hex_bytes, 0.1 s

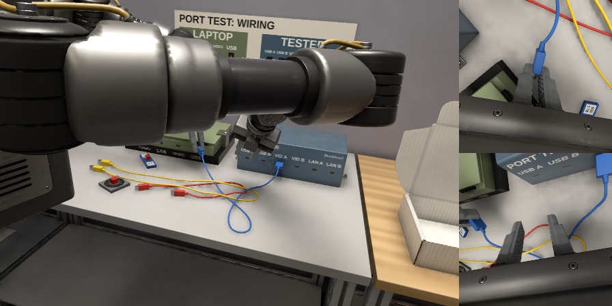R 66 375 817, -17 83 54, 93 31 -18, 34. L -68 397 889, 18 98 -8, -91 14 -40, 10. Base. Camera 476, 2 42 91, 100 -6 0

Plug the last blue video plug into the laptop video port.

78F70D8108D57FB824B1781F8337EC8B282C882FFF800800800
